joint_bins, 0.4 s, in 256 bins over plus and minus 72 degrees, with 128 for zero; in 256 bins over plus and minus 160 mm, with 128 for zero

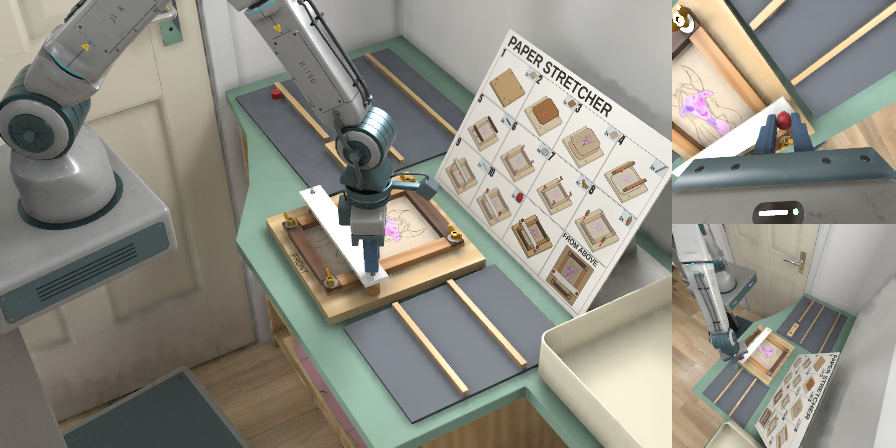R joints 40 40 -10 110 11 31 -16, 385 -353 93, -1 0 -100, -65 -76 0, 18. Torso joints 578. Base. Camera -226 -1227 1065, 41 65 -64, 81 -58 -7

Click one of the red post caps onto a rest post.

128 130 129 128 128 126 128 0 128 128 128 128
